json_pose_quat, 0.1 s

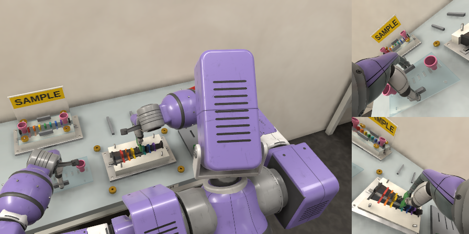R 503 105 109, 0 1 -100, 100 -4 0, 3, tips 15 34 124, 16 59 126, 6 43 68, -10 40 60. L 498 391 42, 0 0 -100, -100 0 0, 82, tips 15 1 124, 23 -96 125, 6 -96 125, -10 -43 56. Camera -231 289 953, 65 -29 -70, -37 -93 4
{"right": {"position": [0.503, 0.105, 0.109], "rotation": [0.002, -0.721, -0.693, -0.004], "gripper": 0.003, "thumb": [0.015, 0.034, 0.124], "index": [0.016, 0.059, 0.126], "middle": [0.006, 0.043, 0.068], "ring": [-0.010, 0.040, 0.060]}, "left": {"position": [0.498, 0.391, 0.042], "rotation": [0.000, -0.707, 0.707, -0.001], "gripper": 0.082, "thumb": [0.015, 0.001, 0.124], "index": [0.023, -0.096, 0.125], "middle": [0.006, -0.096, 0.125], "ring": [-0.010, -0.043, 0.056]}}

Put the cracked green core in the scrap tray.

{"right": {"position": [0.522, 0.070, 0.128], "rotation": [0.019, -0.721, -0.693, -0.021], "gripper": 0.000, "thumb": [0.016, 0.045, 0.121], "index": [0.018, 0.048, 0.122], "middle": [0.006, 0.043, 0.065], "ring": [-0.010, 0.041, 0.058]}, "left": {"position": [0.498, 0.390, 0.043], "gripper": 0.067, "thumb": [0.015, -0.024, 0.124], "index": [0.023, -0.082, 0.126], "middle": [0.007, -0.084, 0.125]}}
